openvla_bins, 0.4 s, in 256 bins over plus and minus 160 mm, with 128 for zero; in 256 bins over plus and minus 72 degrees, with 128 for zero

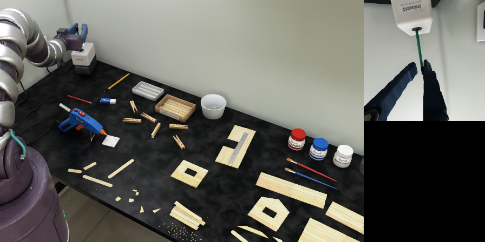R -441 -394 1711, 14 -54 83, -99 -9 11, 23. Camera 1807, 0 -75 -67

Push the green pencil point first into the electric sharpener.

122 139 113 128 128 128 51
